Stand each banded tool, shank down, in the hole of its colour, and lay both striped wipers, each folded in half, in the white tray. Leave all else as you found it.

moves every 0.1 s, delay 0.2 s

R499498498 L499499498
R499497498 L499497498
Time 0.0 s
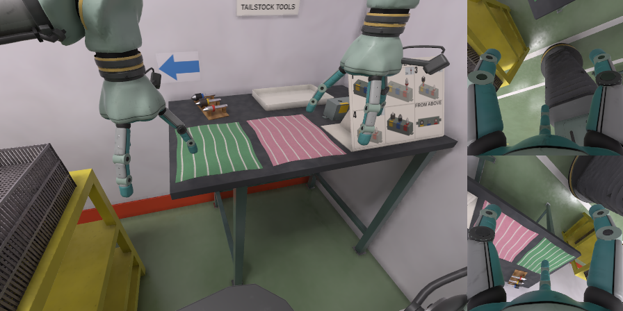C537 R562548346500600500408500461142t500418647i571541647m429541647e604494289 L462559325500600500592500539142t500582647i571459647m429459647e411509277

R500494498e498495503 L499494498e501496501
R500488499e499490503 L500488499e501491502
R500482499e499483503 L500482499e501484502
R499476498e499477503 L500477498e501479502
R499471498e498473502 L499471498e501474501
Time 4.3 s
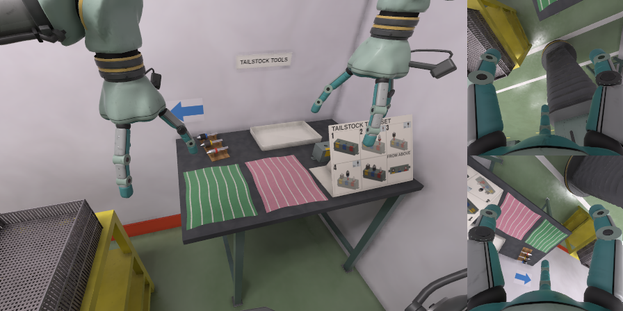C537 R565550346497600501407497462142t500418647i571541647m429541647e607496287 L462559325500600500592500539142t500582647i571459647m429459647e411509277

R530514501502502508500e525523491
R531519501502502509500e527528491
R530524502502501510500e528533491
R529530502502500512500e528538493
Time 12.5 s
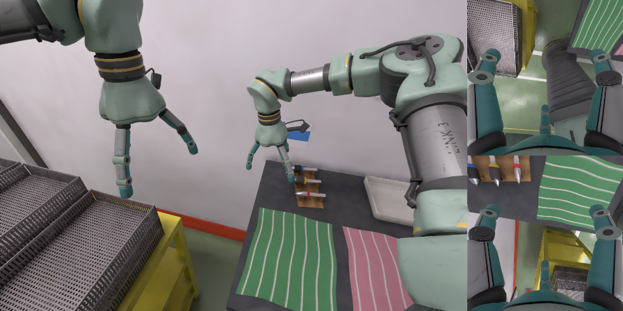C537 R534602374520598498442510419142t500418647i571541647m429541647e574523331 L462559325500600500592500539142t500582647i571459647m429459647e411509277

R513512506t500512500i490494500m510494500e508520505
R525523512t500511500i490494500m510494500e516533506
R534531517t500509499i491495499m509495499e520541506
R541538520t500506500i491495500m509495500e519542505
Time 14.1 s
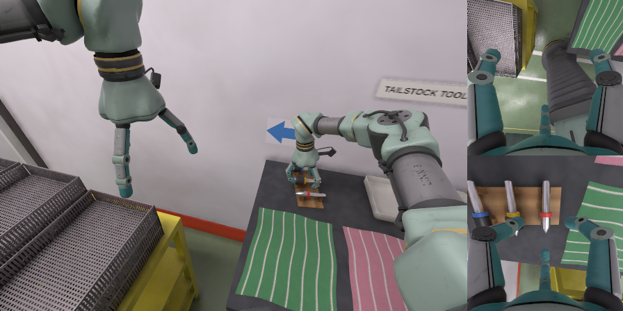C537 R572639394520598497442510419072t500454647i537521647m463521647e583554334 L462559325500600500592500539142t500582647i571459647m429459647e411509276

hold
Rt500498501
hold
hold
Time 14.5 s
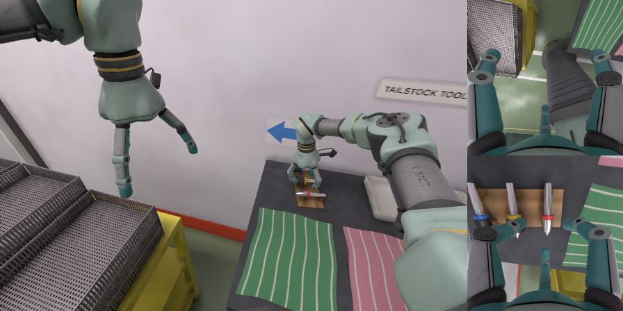C537 R573640395520598498443510419068t500456646i536520646m464520646e584555334 L462559325500600500592500539142t500582647i571459647m429459647e411509276

R497506498t500504500i496498500m504498500
R493514497t500505500
R490523495t500505500i496498500m504498500
R489528495t500505500i496498500m504498500
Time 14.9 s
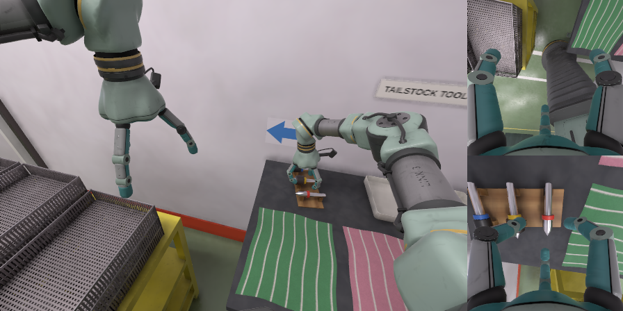C537 R572641395520598498443510419067t500458647i536521647m464521647e583555334 L462559325500600500592500539142t500582647i571459647m429459647e411509276

R492530495t500505499i494497499m506497499
R495529496t500502500i498499500m502499500
R497525497t500506498i493496498m507496498
R498521498t500500501i501500500m499500500
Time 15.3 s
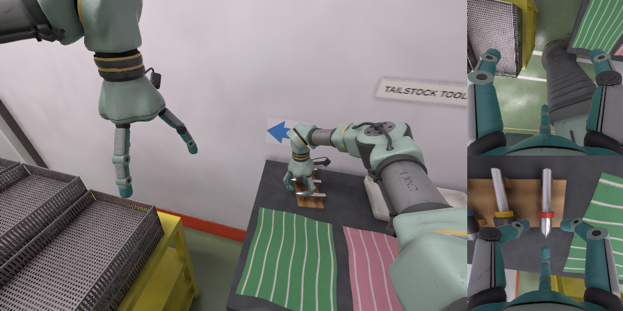C537 R569651394521598498443510419055t500464646i530518646m469518646e580561335 L462559325500600500592500539142t500582647i571459647m429459647e411509276

R499513498t500499501
Rt500497501
hold
hold
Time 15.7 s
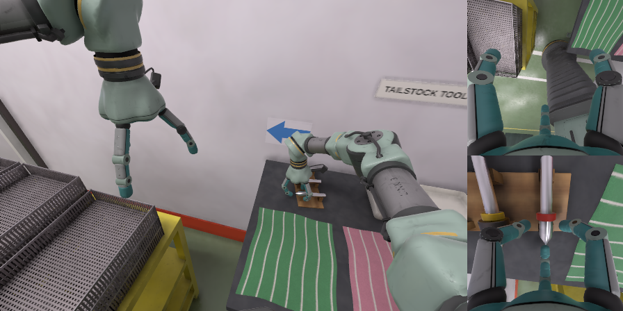C537 R569658394520598498443510419054t500465647i530517646m470517646e578566336 L462559325500600500592500539142t500582647i571459647m429459647e411509276

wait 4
R500497497
hold
hold
hold
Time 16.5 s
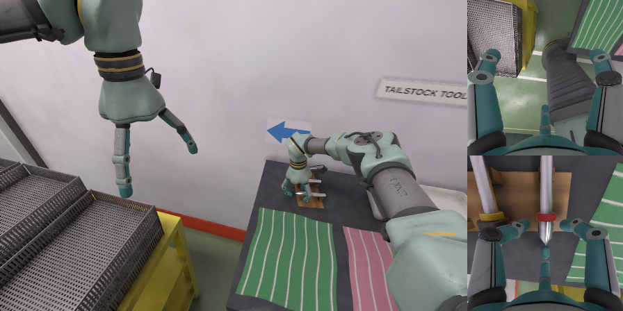C537 R569658394520598498443510419055t500464647i531518646m469518646e578567336 L462559325500600500592500539142t500582647i571459647m429459647e411509276

Rt500510500i495497501
Rt500506502i496498502
Rt500513498i490495497
Rt500514496i490495497
Rt500515495i490494496
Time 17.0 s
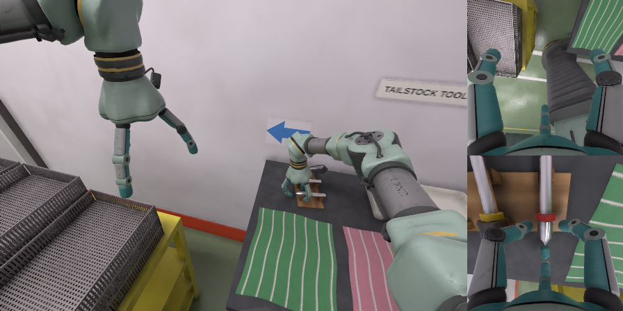C537 R569658394520598498443510419049t500470648i528516647m469518646e578567336 L462559325500600500592500539142t500582647i571459647m429459647e411509276

Rt500512496i491494496
R499498498t500511497i491494496
Rt500510497i491494495
Rt500510497
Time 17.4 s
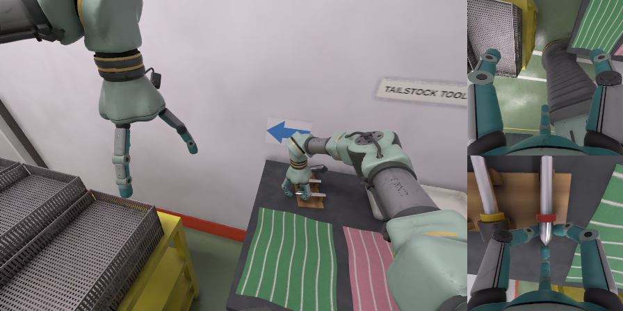C537 R569658394520598498443510419034t500483644i519511644m469518646e578566335 L462559325500600500592500539142t500582647i571459647m429459647e411509276

Rt500511496
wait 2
Ri492492495
hold
R498495496
R500488496
R502479496
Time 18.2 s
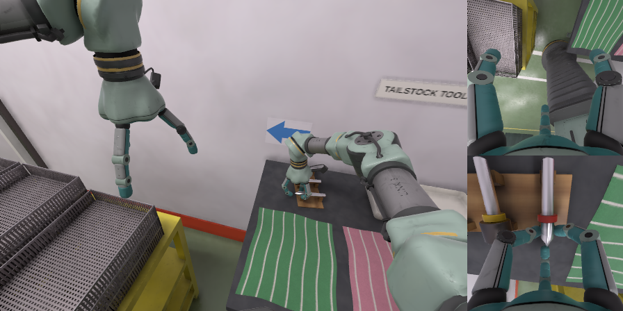C537 R569657394521598498443511419032t500486645i518513644m469518646e578566335 L462559325500600500592500539142t500582647i571459647m429459647e411509276

R506472497500500501500
R508471497
R510473497500500501500
R512476497500500501500
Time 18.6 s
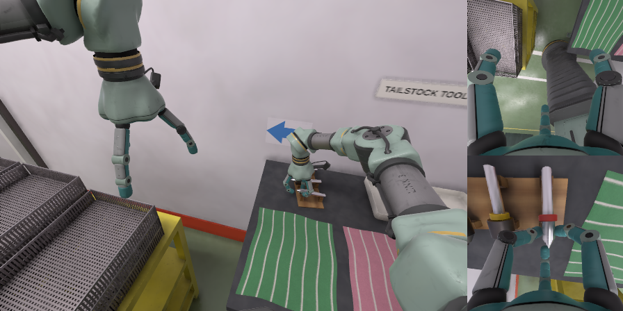C537 R570652394520598498443510419031t500487645i518514644m469518646e580563335 L462559325500600500592500539142t500582647i571459647m429459647e411509276

R514476497500500502500
R517477496
R519477496501500502500
R520481495
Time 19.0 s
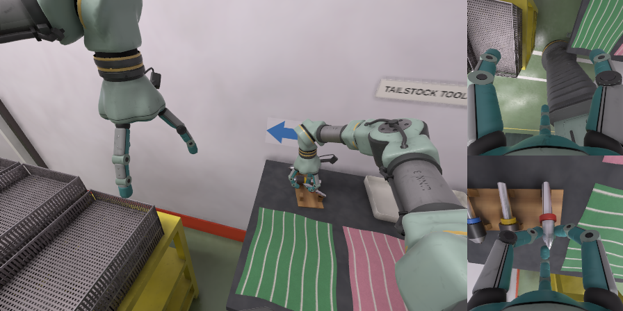C537 R574644393518598498443509419031t500488645i518514644m469518646e585558333 L462559325500600500592500539142t500582647i571459647m429459647e411509276

R519483496500500501500
R518482496500500501500
R515475497
R513465495500499502500
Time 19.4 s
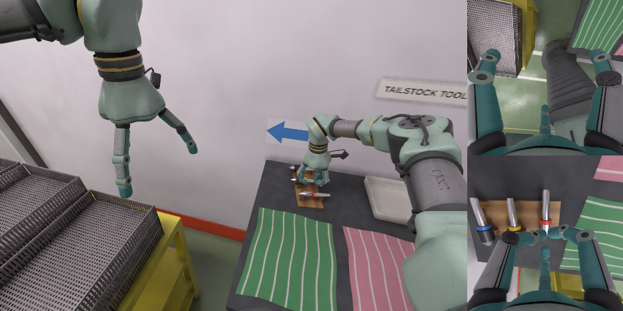C537 R581639393516599499443508419020t500495641i511506640m469518646e591555330 L462559325500600500592500539142t500582647i571459647m429459647e411509276

R511455493500498504500
R513456489499496507500
R517465484499494511500
R519478482499493513500
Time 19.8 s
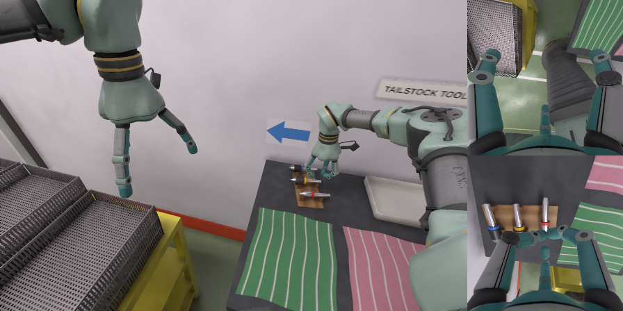C537 R585628392513599499443507418019t500495641i511506639m469518646e596550327 L462559325500600500592500539142t500582647i571459647m429459647e411509276

R518488483499493512500
R518493483499493512500
R520494481499492514500
R525494478499491517500
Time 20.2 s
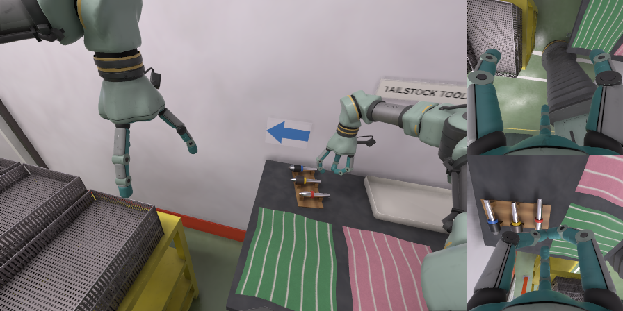C537 R591621387500600498450499414019t500495641i511506639m469518646e606547321 L462559325500600500592500539142t500582647i571459647m429459647e411509277

R528493475499490520500
R530493473498489521500
R530493473498489521500
R527493476498489519500
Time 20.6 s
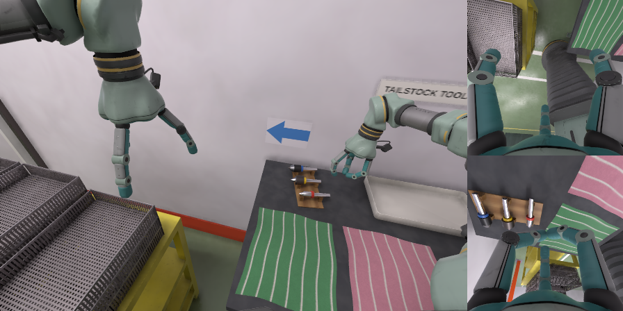C537 R599619380481598496460488409019t500495641i511506639m469518646e614549313 L462559325500600500592500539142t500582647i571459647m429459647e411509276

R522494480499491515500
R514495486500494511500
R507497491
hold
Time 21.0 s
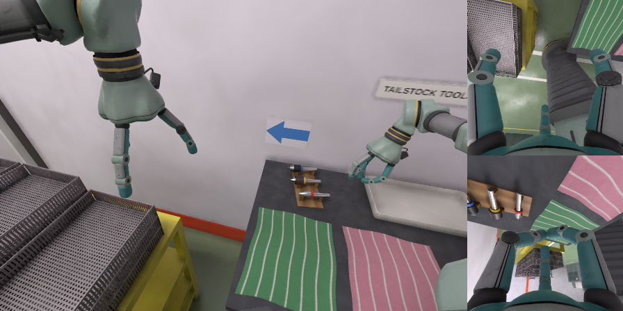C537 R607618373462592491474480406019t500495641i511506639m469518646e618552309 L462559325500600500592500539142t500582647i571459647m429459647e410509277

hold
hold
hold
hold
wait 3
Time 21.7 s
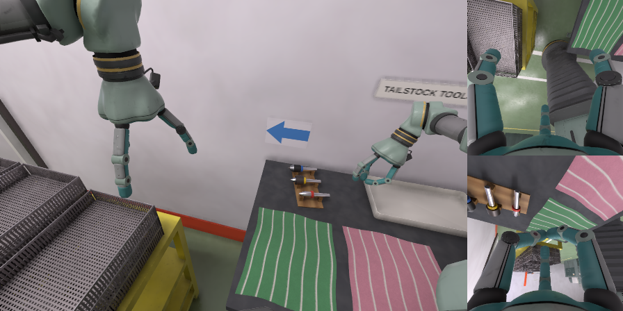C537 R608618372459591490476479405019t500495641i511506639m469518646e619553308 L462559325500600500592500539142t500582647i571459647m429459647e410509277

R493502501500501497500t500473505i517510507m504498500
R486506505500503493500t500466505i524514507m496502500
R477512511501506488500t500471504i524515505m492505500
R470517516501508484500t500483501e487496514
R465521519502509481500e482495519
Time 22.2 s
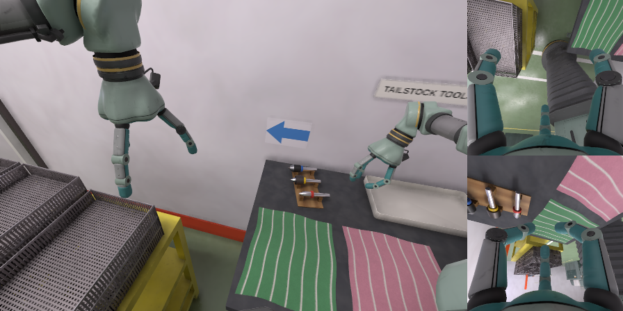C537 R606619373463592491474480406050t500468646i527515646m469518646e618553309 L462559325500600500592500539142t500582647i571459647m429459647e410509277

R462522521502510480500
R462523522502510479500 L499499498
R462524522502511479500
R462524522502511479500
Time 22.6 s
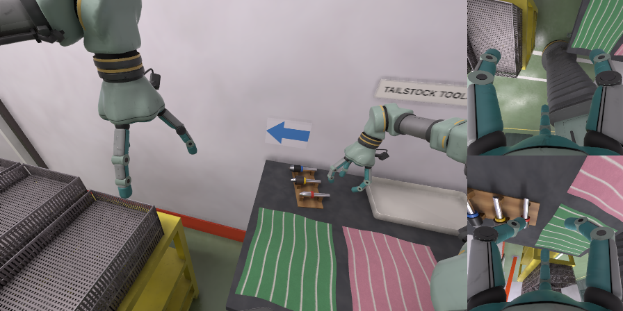C537 R595627380482598495461488409071t500457647i537522646m462522646e614551313 L462559325500600500592500539142t500582647i571459647m429459647e410509277

R462524522503511480500
R465521520503509481500
R470518517502508483500
R477513512501506487500
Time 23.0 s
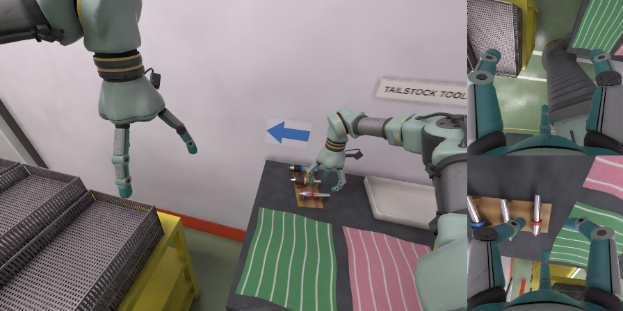C537 R584635388505600498449501414071t500456647i537522646m462522646e602552324 L462559325500600500592500539142t500582647i571459647m429459647e411509276

R483509508501505491500
hold
R496501500
hold
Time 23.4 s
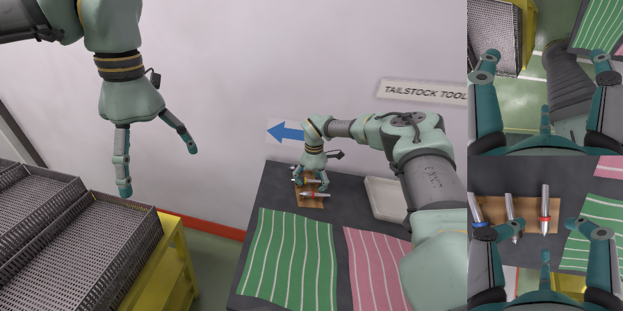C537 R577640393520598498443510418071t500456647i537522646m462522646e589554332 L462559325500600500592500539142t500582647i571459647m429459647e411509276

hold
hold
hold
hold
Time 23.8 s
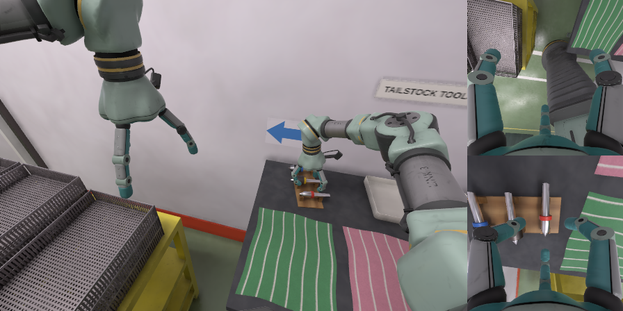C537 R577641393520598498443510419071t500456647i537522646m462522646e587554333 L462559325500600500592500539142t500582647i571459647m429459647e411509277

R496505499t500505500i496497500m504498500
R494513499500501500500
R490522499t500505500
R489527499500502500500t500504500i496498500m504498500
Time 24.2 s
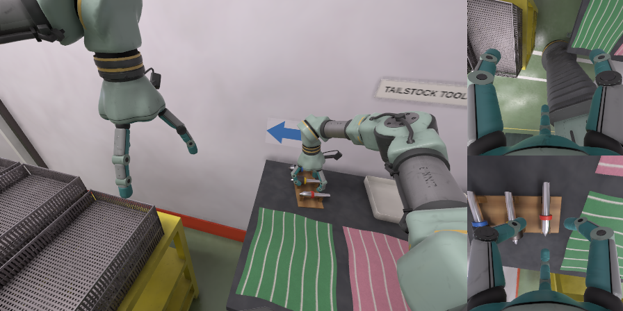C537 R576642393520598498443510419067t500459647i536521646m463521646e587555333 L462559325500600500592500539142t500582647i571459647m429459647e411509276

R491528499t500501500i500500501m501500500
R494527498t500505499i494497499m506497499
R497524498t500501500i498499500m502498500
R499520497t500505499i494496498m506496499
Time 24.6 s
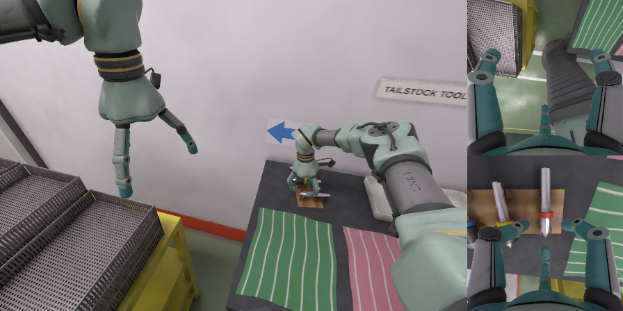C537 R573651394520598497441510420060t500463647i533519647m467520646e582560334 L462559325500600500592500539142t500582647i571459647m429459647e411509276

R499513498501500500500t500499501i501500501m500500501
hold
Rt500498500
Ri501501500
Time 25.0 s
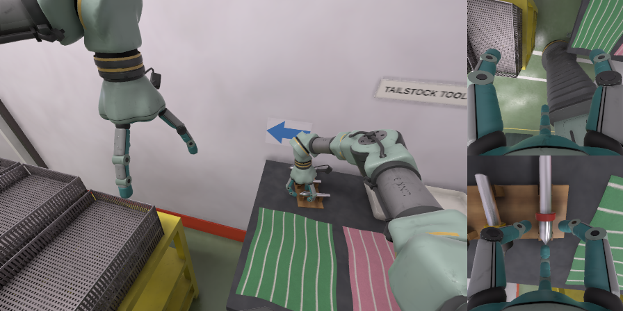C537 R573658394520598497441510420052t500466647i529517646m470517646e580566335 L462559325500600500592500539142t500582647i571459647m429459647e411509276

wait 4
R500497497
hold
hold
hold
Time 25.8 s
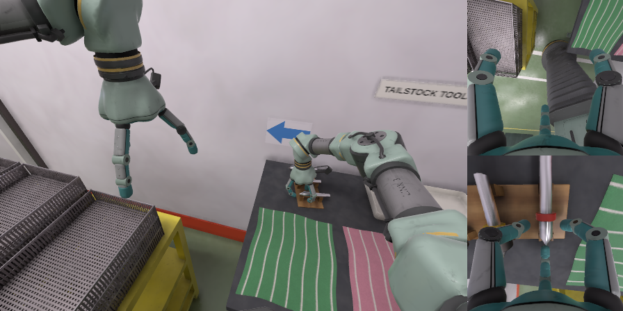C537 R573658394520598498441510420055t500464646i531518647m469518647e580566335 L462559325500600500592500539142t500582647i571459647m429459647e411509276

R500498498t500508501i494496500
Rt500506502i496498502
Rt500512498i490494497
Rt500514496i490494497
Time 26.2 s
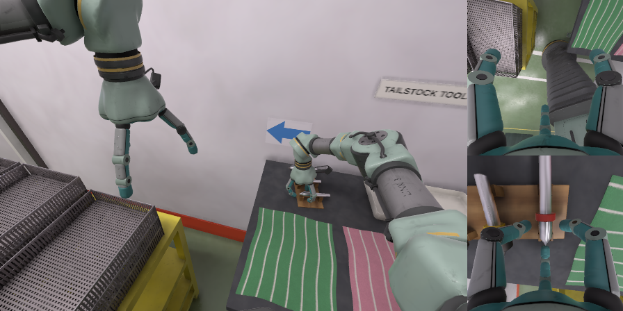C537 R573658394520598498441510420050t500468647i529516647m469518647e580566335 L462559325500600500592500539142t500582647i571459647m429459647e411509276

Rt500514496i490494497
Rt500512497i491495496
Rt500510498i491495496
Rt500510498i491494496
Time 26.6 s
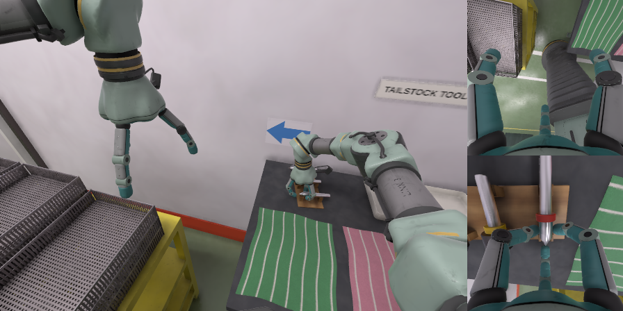C537 R573658394520598498441510420034t500482644i519511645m469518647e580566335 L462559325500600500592500539142t500582647i571459647m429459647e411509276

Rt500511497
Rt500511496
hold
Ri492493495
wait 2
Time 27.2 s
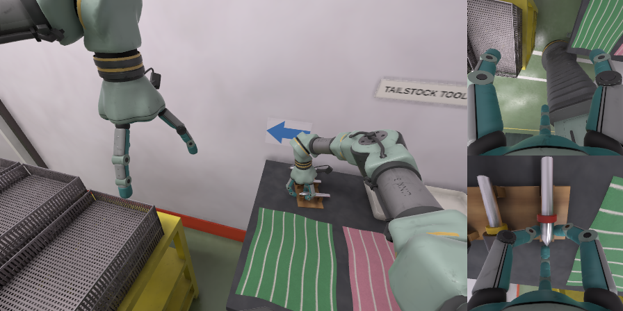C537 R573658394521598498441511420032t500485646i518513645m469518647e580566335 L462559325500600500592500539142t500582647i571459647m429459647e411509276

Rt500495498i505503499
Ri504502499
Rt500495498i504502499
Rt500493499i506503501
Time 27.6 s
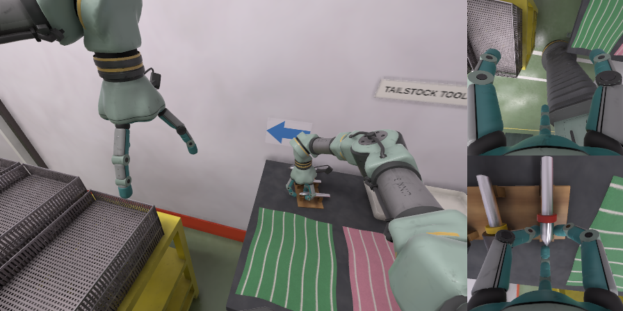C537 R573658394520598498441510420035t500483645i519513644m469518647e580566335 L462559325500600500592500539142t500582647i571459647m429459647e411509276

Rt500490501i503502501
Rt500494502i502501502
Rt500497503i500499502
Ri500498502
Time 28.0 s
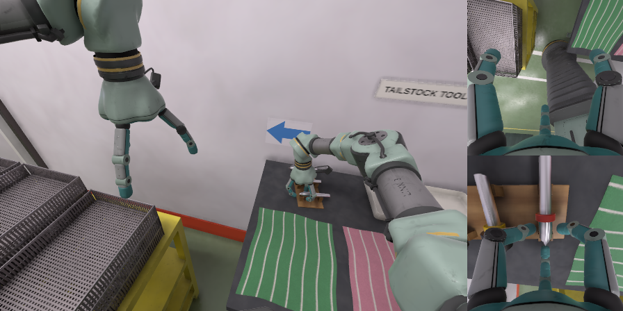C537 R573658394520598498441510420045t500473644i524516644m469518647e580566335 L462559325500600500592500539142t500582647i571459647m429459647e411509276

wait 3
R499499498
R499500498
hold
R500499498
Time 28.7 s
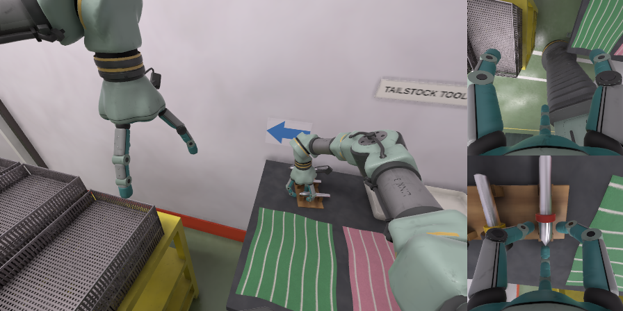C537 R573658394520598498441510420045t500472647i525514646m469518647e580566335 L462559325500600500592500539142t500582647i571459647m429459647e411509276

hold
hold
Rt500506502i496497501
Rt500512497i491494496
Rt500515495i490494496
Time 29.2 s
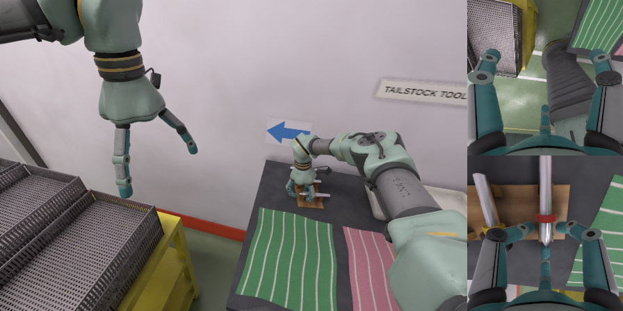C537 R573659394520598498441510420045t500472647i524514646m469518647e580567335 L462559325500600500592500539142t500582647i571459647m429459647e411509276

Rt500515494i490495496
Rt500513495i491495495
Rt500512495i491494495
Rt500512495
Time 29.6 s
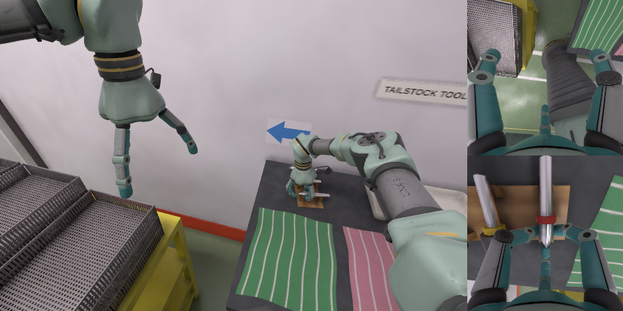C537 R573659394520598498441510420032t500484644i517512645m469518647e579567335 L462559325500600500592500539142t500582647i571459647m429459647e411509276

Rt500512495i492492496
Rt500511495
hold
hold
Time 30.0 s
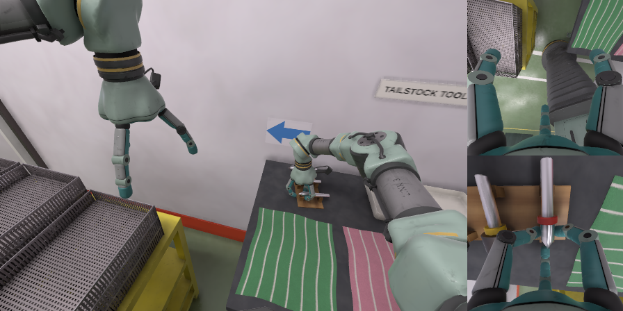C537 R573659394520598498441511420031t500487645i517513644m469518647e579566335 L462559325500600500592500539142t500582647i571459647m429459647e411509276

R500491496
R501483496
R504475496
R507471497500500501500
R509471497
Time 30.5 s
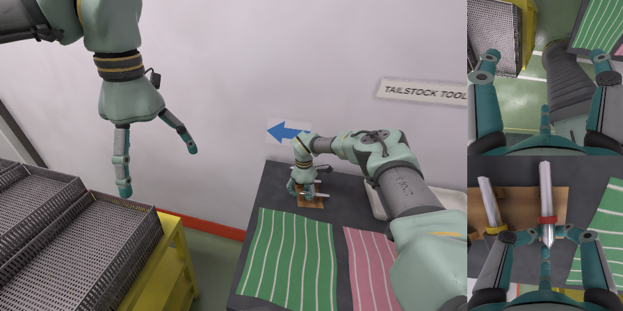C537 R574656393520598498441510420030t500488644i517514645m469518647e581565334 L462559325500600500592500539142t500582647i571459647m429459647e411509276

R510474497500500502500
R512476496
R515477496500500502500
R518477496
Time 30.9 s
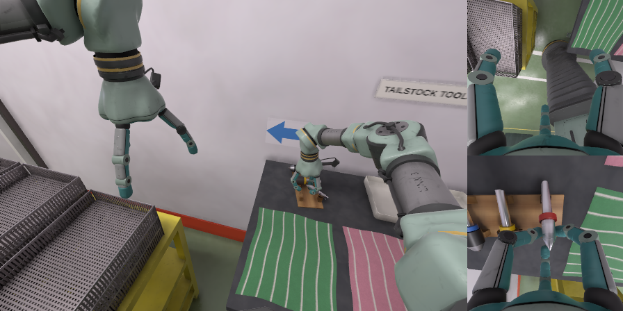C537 R577648393519598498441509420030t500489644i517515645m469518647e585560333 L462559325500600500592500539142t500582647i571459647m429459647e411509276

R521479496500500502500
R520482495
R519483495
R516477496
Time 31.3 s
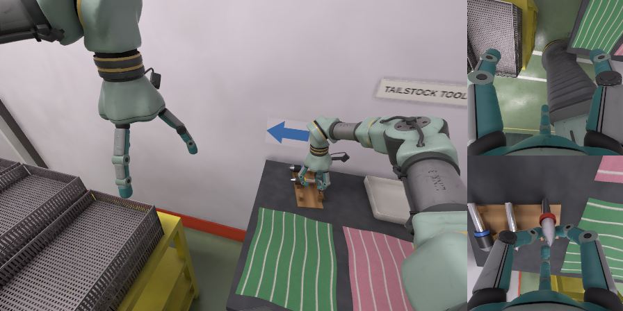C537 R583641392517599498441508420030t500489644i517515645m469518647e591556331 L462559325500600500592500539142t500582647i571459647m429459647e411509276

R513467496500500501500
R509456496500499503500
R506451495500498505500
R505456494500495509500
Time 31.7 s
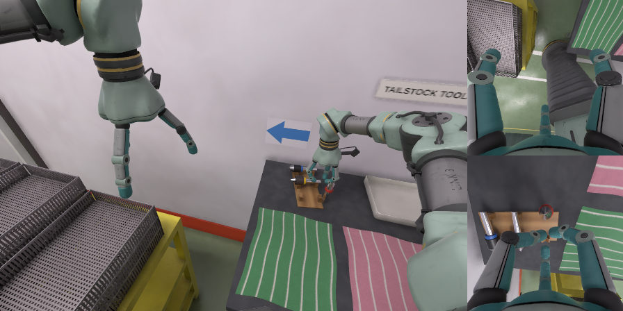C537 R588634392515599498441508420019t500496640i511507641m469518647e595552328 L462559325500600500592500539142t500582647i571459647m429459647e411509276

R506465493500493512500
R506476492500493513500
R506483493499493512500
R507486493499493513500
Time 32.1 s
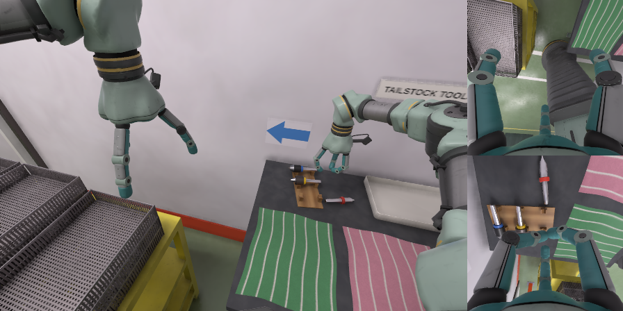C537 R590621391505600499445502416018t500497640i510506641m469518647e601546324 L462559325500600500592500539142t500582647i571459647m429459647e411509277

R507485492499491516500
R508484491499490519500
R509482489499489520500
R510482489499489521500
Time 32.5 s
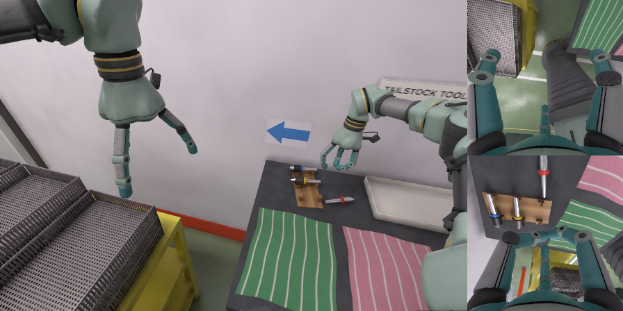C537 R592616389489599497453493412018t500497640i510506641m469518647e606546320 L462559325500600500592500539142t500582647i571459647m429459647e411509276

R510483490499489520500
R508485491499491517500
R505488493500492513500
R502491495500495508500
